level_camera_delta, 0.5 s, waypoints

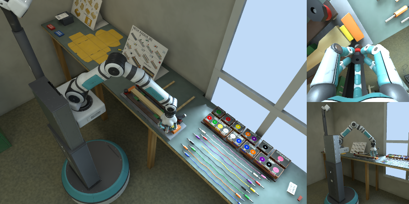R 140 1357 864, -1 100 0, -72 0 -69, 36, tips 0 -26 146, 24 -8 146, 15 21 145, -16 21 145, -26 -9 145. Base. Camera 1446, 3 78 62, 100 -3 0

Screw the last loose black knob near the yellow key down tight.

R501499499500381499506t500498501i504499501m502503501r498503501l498500501 B500500500
